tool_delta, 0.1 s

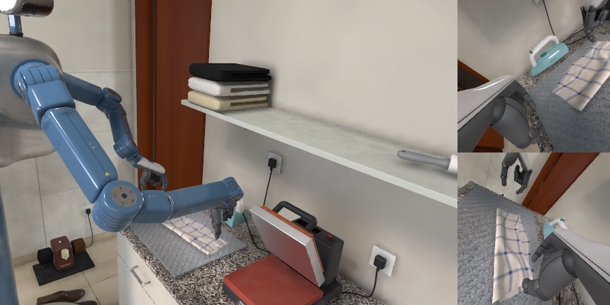R 3 779 1241, 1 100 2, -18 -2 98, 30, tips 22 30 176, 22 102 178, 9 62 105, -14 57 93, -30 56 84. L -309 753 1485, 1 100 0, -86 1 -51, 32, tips 21 -29 177, 22 -103 178, 9 -61 105, -14 -57 94, -30 -55 85. Camera 862, 2 33 94, 100 -7 0

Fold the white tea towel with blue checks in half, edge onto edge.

R502500499501502480496t499503500i499497500m500500501r500499501l500501500 L469517494499499506493t500495500i500505500m500500500r500500500l500500500
